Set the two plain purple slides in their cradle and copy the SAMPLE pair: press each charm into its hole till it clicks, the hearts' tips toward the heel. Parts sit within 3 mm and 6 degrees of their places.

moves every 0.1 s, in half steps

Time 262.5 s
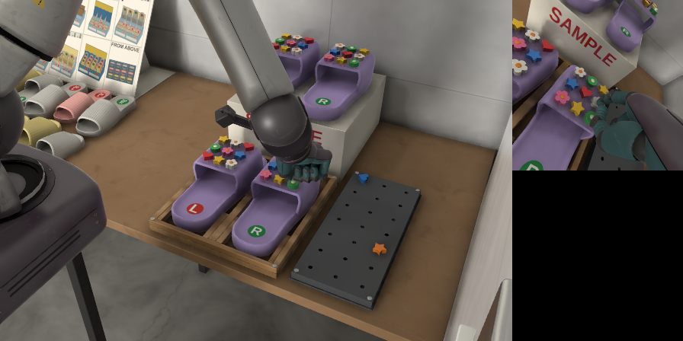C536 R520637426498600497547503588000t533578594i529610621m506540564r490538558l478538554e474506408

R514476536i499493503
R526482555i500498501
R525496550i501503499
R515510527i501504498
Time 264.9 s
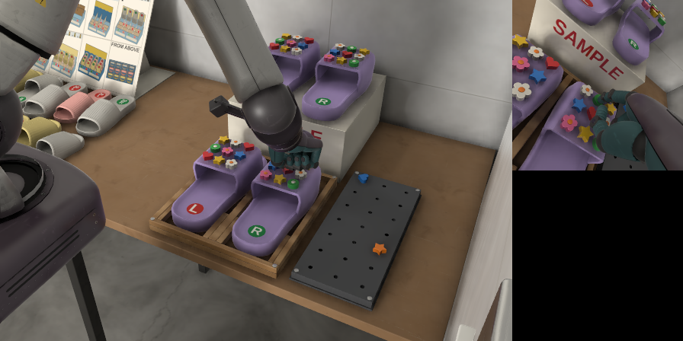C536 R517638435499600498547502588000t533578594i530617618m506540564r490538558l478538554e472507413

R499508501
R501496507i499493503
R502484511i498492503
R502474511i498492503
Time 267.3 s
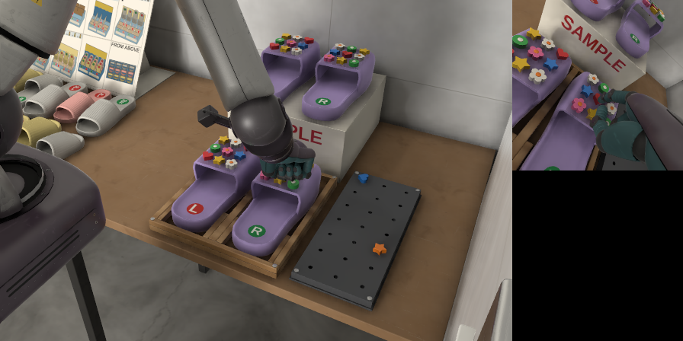C536 R514639428499600498547502588000t533578594i530617618m506540564r490538558l478538554e472505410

R499508501i500494503
R501496510i499492503
R501482513i499492504
R500474508i499491504
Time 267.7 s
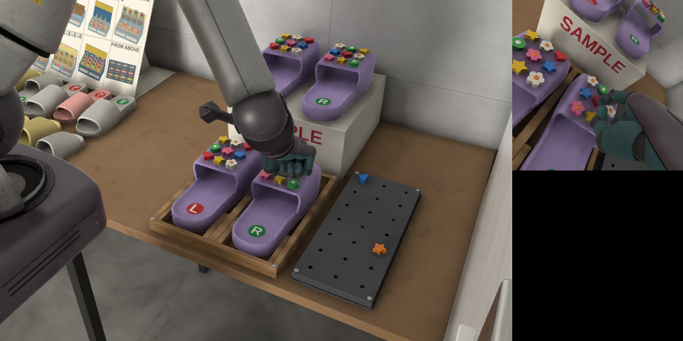C536 R514637429498600497547504588000t533578594i529612620m506540564r490538558l478538554e471505410

R485476478i499493503
R473482451i499497501
R472498450i500502499
R484508468
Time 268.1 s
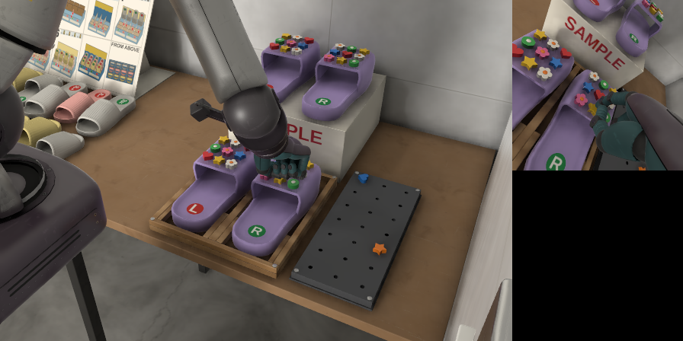C536 R511635423498600496547505588000t533578594i528608622m506540564r490538558l478538554e468501407

R492522483
R495528486
R493528484
R493528484
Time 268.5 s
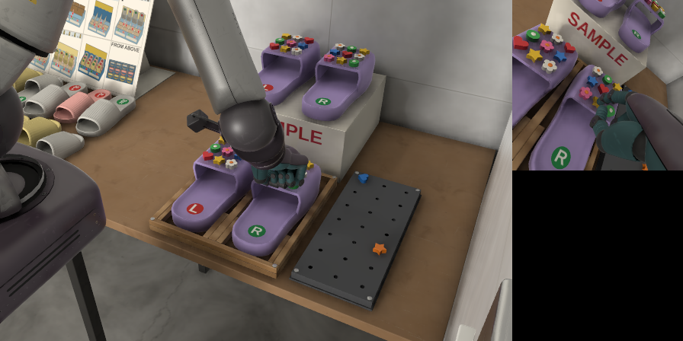C536 R510638422498600497547504588000t533578594i530613620m506540564r490538558l478538554e471503407

R495526489i499497501
R497518494i499496502
R500508503i498491504
R503496509i498490505
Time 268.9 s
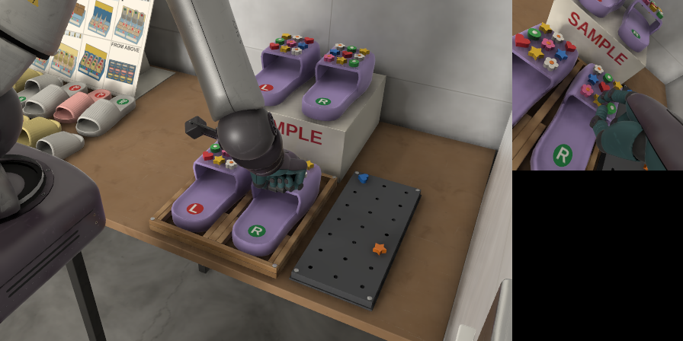C536 R510639421499600499547501588000t533578594i530616619m506540564r490538558l478538554e473505407

R504484513i497489505
R500474514i498492504
R477476522i498493503
R455482525
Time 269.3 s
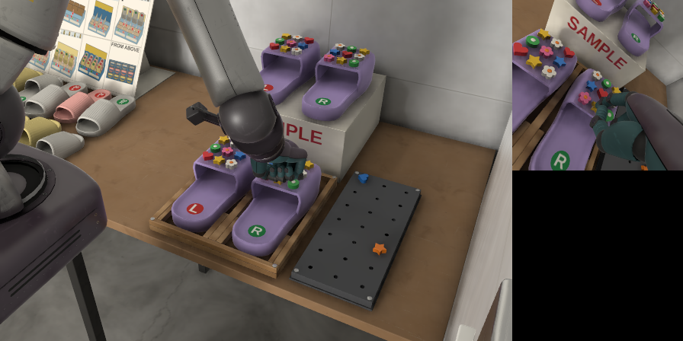C536 R508635424498600496547505588000t533578594i528606623m506540564r490538558l478538554e469501407

R455498523i500502499
R471508510i501504498
R489520497
R495528489
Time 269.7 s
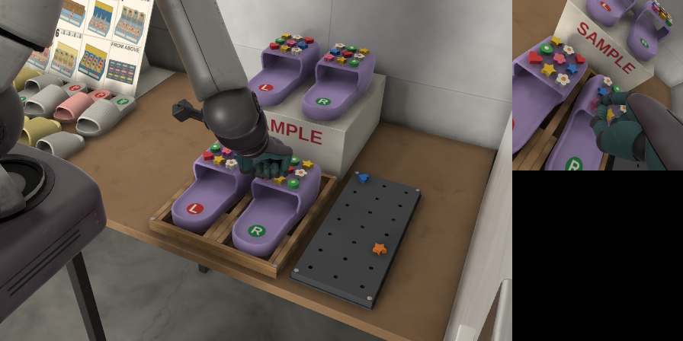C536 R504637426498600495547505588000t533578594i529610621m506540564r490538558l478538554e466501409

R496528484
R495528483
R496526487
R496518493i499495502
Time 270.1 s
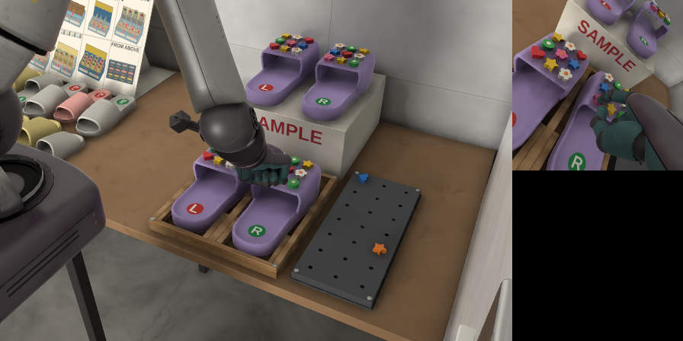C536 R503639424499600499547502588000t533578594i530617618m506540564r490538558l478538554e470503410

R499508501i498492504
R503496509i498490504
R504484513i498489505
R505474517
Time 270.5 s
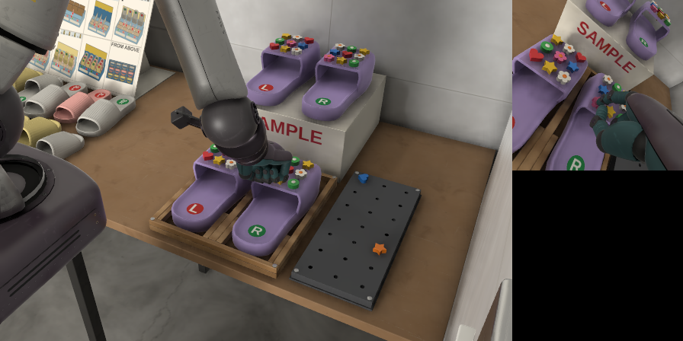C536 R504637425498600497547503588000t533578594i529610621m506540564r490538558l478538554e468502409

R517476536i498492503e473484503
R528484553i499497501
R527498549i500503499
R515508530i501505498
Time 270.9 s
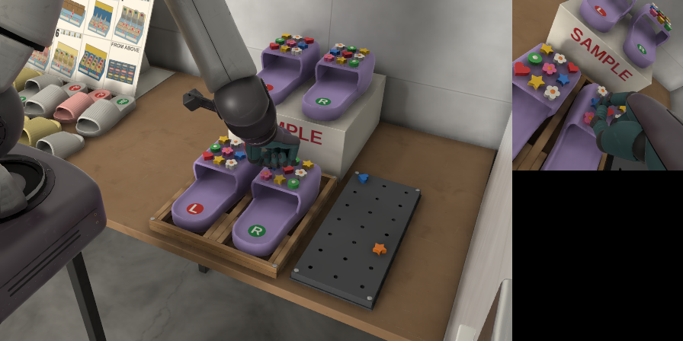C536 R508635433497600495547505588000t533578594i528607623m506540564r490538558l478538554e465501410

R503520503
R498526489
R495528483
R495528483
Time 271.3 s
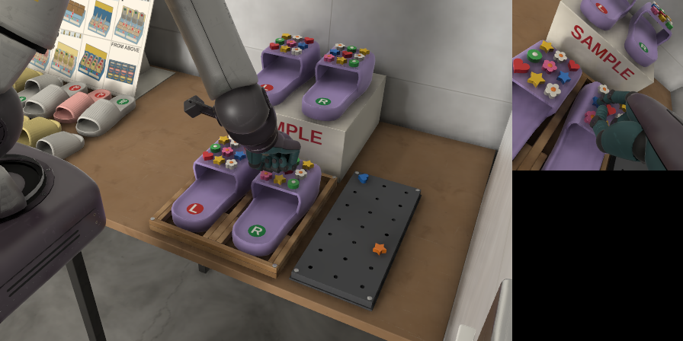C536 R507638432498600497547503588000t533578594i530614619m506540564r490538558l478538554e468503412

R495526486
R497518491
R499508501i498494503
R503496509i498493503
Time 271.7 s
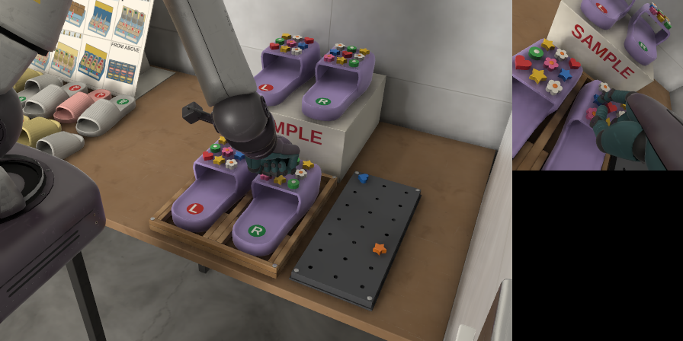C536 R507639431499600499547501588000t533578594i531617618m506540564r490538558l478538554e469504412

R502484511i498492504
R505474517i498491504
R514476536i498491503
R525482553i499495501
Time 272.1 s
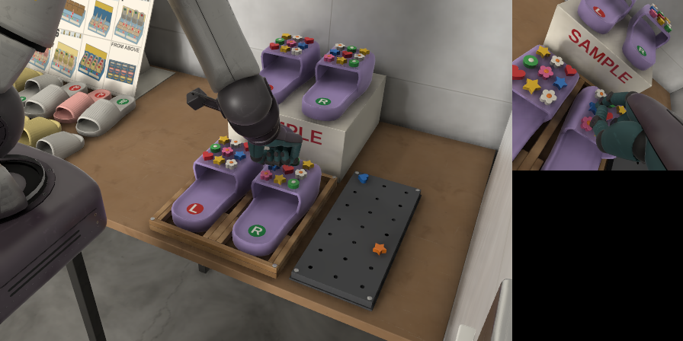C536 R508636434498600496547505588000t533578594i528607623m506540564r490538558l478538554e466502411

R524498549i500502499
R515510527i501505498
R503520503
R498526489
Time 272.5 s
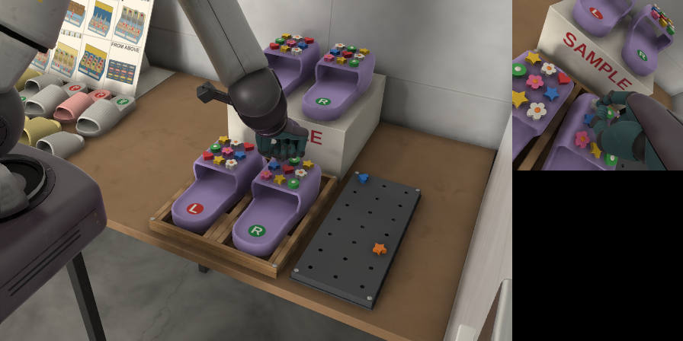C536 R512637440497600495547505588000t533578594i529610621m506540564r490538558l478538554e467503413

R493528484i500501500
R495528483i500499501
R495526486i499498501
R497520491
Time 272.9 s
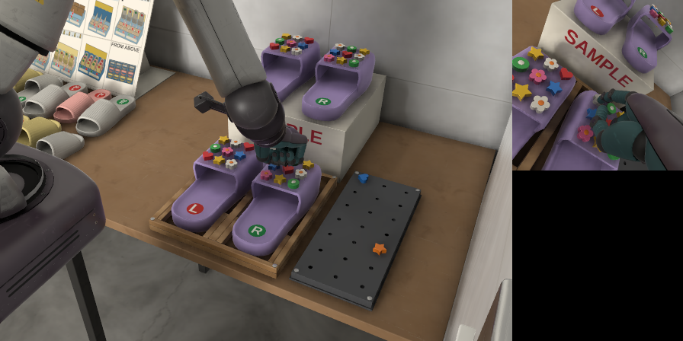C536 R511639439499600499547502588000t533578594i530616618m506540564r490538558l478538554e469505414

R499508501i498492504
R503496509i498490505
R502484511i498490505
R501476510i498492503
